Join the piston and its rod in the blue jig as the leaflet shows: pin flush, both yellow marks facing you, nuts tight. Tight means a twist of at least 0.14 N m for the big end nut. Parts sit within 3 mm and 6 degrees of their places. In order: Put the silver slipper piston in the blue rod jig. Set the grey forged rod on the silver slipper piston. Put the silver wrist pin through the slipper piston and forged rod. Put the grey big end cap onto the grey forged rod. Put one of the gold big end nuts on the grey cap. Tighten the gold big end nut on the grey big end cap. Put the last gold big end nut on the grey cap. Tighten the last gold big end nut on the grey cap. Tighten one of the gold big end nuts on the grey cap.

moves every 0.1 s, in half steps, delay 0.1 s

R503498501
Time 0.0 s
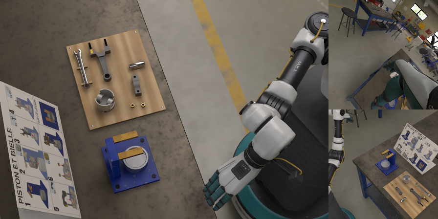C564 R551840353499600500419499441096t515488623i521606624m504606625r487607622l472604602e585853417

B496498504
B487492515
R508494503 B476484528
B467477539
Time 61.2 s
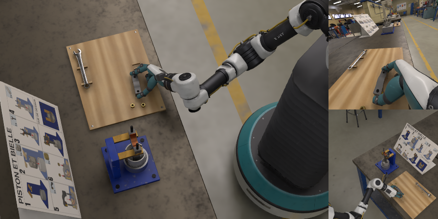C564 R487935484429568484478500598078t515501624i523595627m506593625r490540566l479539559e590925511

Rt500505500m500495500
Rt500505500i500509498m500495500
Ri500507498m500498500
Rt500511501i500502500m500495500r500500497l500500498
Rt501518500i500496501m500492499
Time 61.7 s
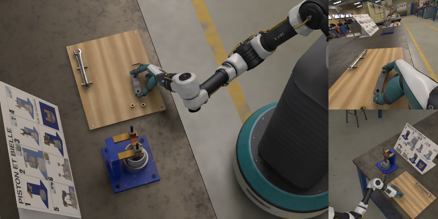C564 R487935484429568484478500598076t515504624i523599626m506591625r490540566l479539559e590925511

Ri500495501m500491499l501500497
Rm500489499r500500497
Rt500514499i500497500m500487499l501501498
Rt500515499m500486499r500500497l500500498
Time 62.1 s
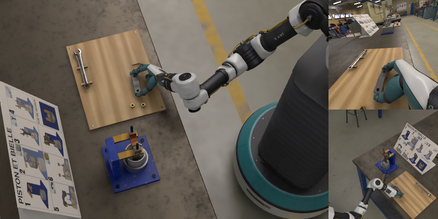C564 R487935484429568484478500598072t515507625i523595627m506593625r490540562l479540556e590925511

Rr500500497l500500498
hold
R503486501r500500497l500501498
R503470501
R503448497
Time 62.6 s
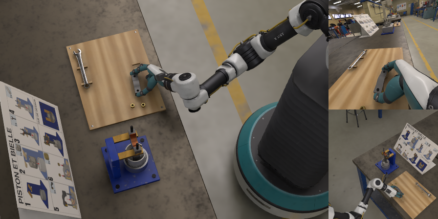C564 R487934484429569484478500598072t515507625i523594627m506593625r491540558l479540553e589924511

R503428490501498502500r499501499l500501498
R502416473
R501414450500498500500
R500416431500498500500r500501499
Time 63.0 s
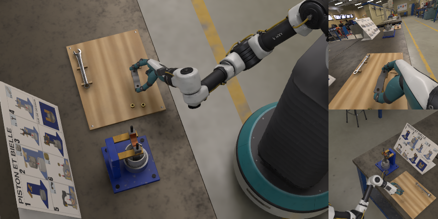C564 R487918479429568483477500597071t515507625i523594627m506593625r490541557l478541551e585921504

R501418422500496500500
R500420420
R500420420500496500500r500502499
R500418420
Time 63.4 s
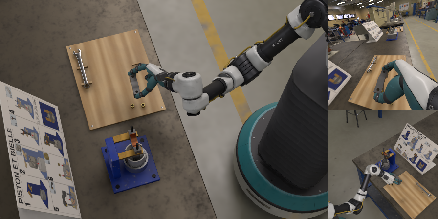C564 R486902462430569482475500597071t515507625i523594627m506593625r490542556l478541551e581914483

R503418421501496502500
R502418419501496502500
R500420420498496501500
R500420420498496501500
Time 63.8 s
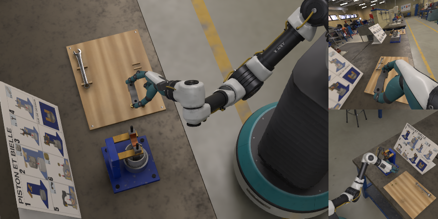C564 R485888447430569481473500596071t515507625i523594627m506593625r490543556l478541551e579901466

R502424419
R505436416501496502500
R507452411
R512476411
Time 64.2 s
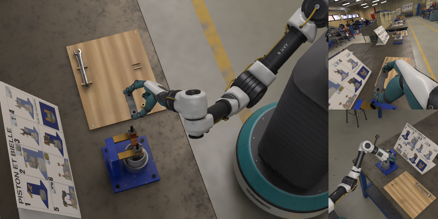C564 R485874429430569479471499596071t515507625i523594627m506593625r490543556l478541551e580886452

R514494412
R515506429
R512512456
R508514482
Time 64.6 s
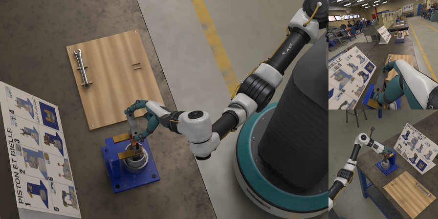C564 R487875412430568479471499596072t515507625i523594627m506593625r490543556l478541551e582877445

R506510493
R506504498
hold
hold
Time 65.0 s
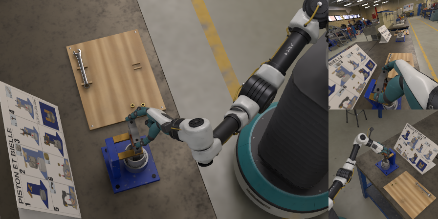C564 R488877411430568479471500596071t515507625i523594627m506593625r490543556l478541551e583878445

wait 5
R503498501
R503502501500498500500
R503506501
R503506501
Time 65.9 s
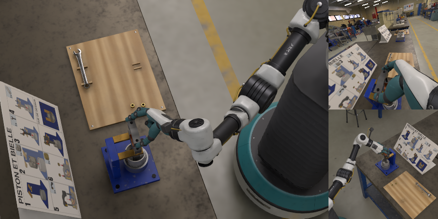C564 R487878411430568478470500595071t515507625i523594627m506593625r490543556l478541551e583879446

R503506501
R504506500
R504506500
R504506500
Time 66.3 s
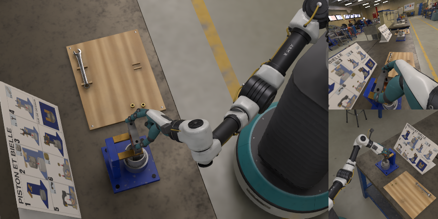C564 R487880411430568478470500595071t515507625i523594627m506593625r490543556l478541551e583880446

R503506501
R503506501
R504506500
R504508500
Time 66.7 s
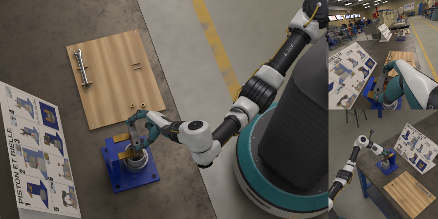C564 R487882411430568478470500595071t515507625i523594627m506593625r490543556l478541551e584881446

R504508500
R503506501
R503506501
R504506500
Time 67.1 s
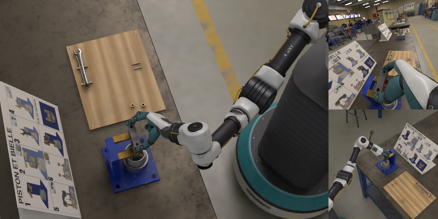C564 R487885411430568478470500595071t515507625i523594627m506593625r490543556l478541551e584883447

R504506500
R504506500
R503504501
R503502501
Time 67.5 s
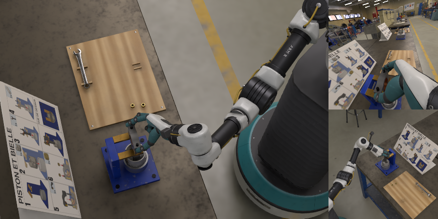C564 R487887411430568478470500595071t515507625i523594627m506593625r490543556l478541551e584884447

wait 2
Rt500508500m500493500
Rt499500500i499500500m499500500
Rt500498500i500502500m500502500
Rt500496500i500505500m500504500
Rm500504500
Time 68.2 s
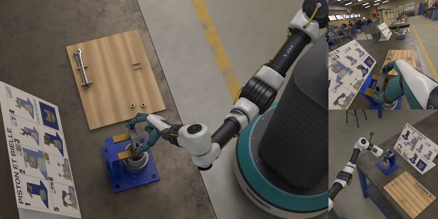C564 R487888411430568478470500595077t515504625i523597627m506595625r490543556l478541551e584884447

Ri500499500
Rt500494500i500497500m500501500r500499502l501498502
R504496500t500494500i501498499r500498506l500498505
R509492501i501501498
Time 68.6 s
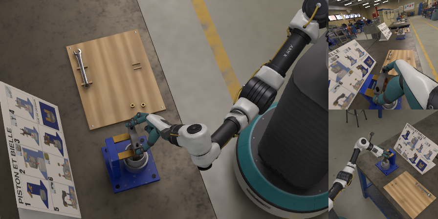C564 R487888412430568478470500595083t515497625i523594628m506597625r490541559l479539554e584884447

R516486502i501502497r500499504l500500503
R526476505i500503497
R534466510i500501499l501500501
R533464513i500501501r500500502l500500502
